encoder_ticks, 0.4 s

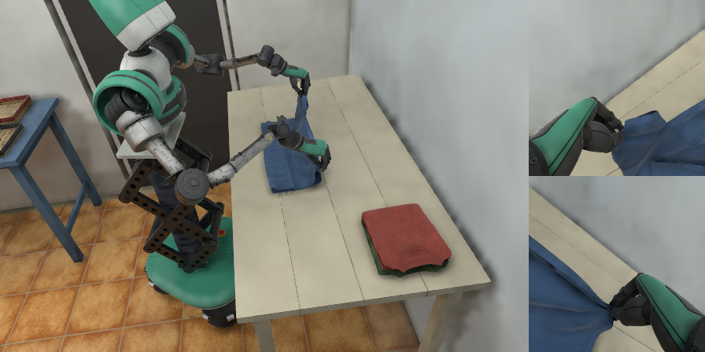R joints 42 33 -50 97 20 -62 42, 583 -112 895, 17 3 -99, 97 14 17, 0, tips 15 41 125, 20 54 126, 5 51 126, -13 47 122, -28 49 110. L joints 31 46 -28 116 23 -79 46, 537 240 981, 16 2 -99, -98 -14 -17, 0, tips 14 -41 124, 21 -52 126, 2 -47 125, -13 -47 121, -27 -49 109. Torso joints 306. Base. Camera 530 -1162 1751, -11 76 -65, 99 5 -11
2526,2425,1484,3150,2272,1347,2527,0,15,41,125,20,54,126,5,51,126,-13,47,122,-28,49,110,2402,2570,1730,3370,2309,1149,2567,0,14,-41,124,21,-52,126,2,-47,125,-13,-47,121,-27,-49,109,306,0,0,2048

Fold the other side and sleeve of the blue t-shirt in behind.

2504,2424,1482,3137,2244,1388,2539,0,19,75,108,20,34,117,5,40,120,-13,48,122,-28,49,109,2360,2585,1732,3390,2279,1179,2587,0,19,-72,108,19,-33,118,5,-38,121,-13,-48,122,-27,-49,109,306,0,0,2048
